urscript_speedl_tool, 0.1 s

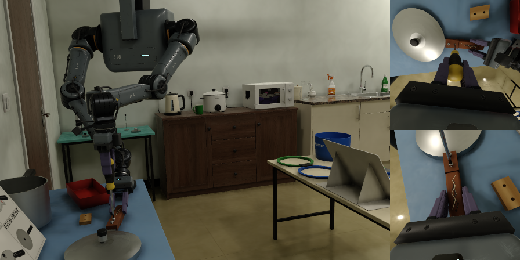R -293 479 1163, 3 71 -71, -100 0 -4, 34. L -291 304 1084, 1 100 1, 6 -1 100, 29. Base. Camera 513, -1 17 98, 100 4 0

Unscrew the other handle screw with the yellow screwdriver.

speedl(in_tool([0.000, 0.000, 0.000, 0.00, 0.00, 0.00]), a=5) # right
rq_move(255) # right
speedl(in_tool([0.003, 0.001, -0.010, 0.01, 0.05, -1.54]), a=5) # left
rq_move(255) # left
set_base([0.000, 0.000, 0.00])
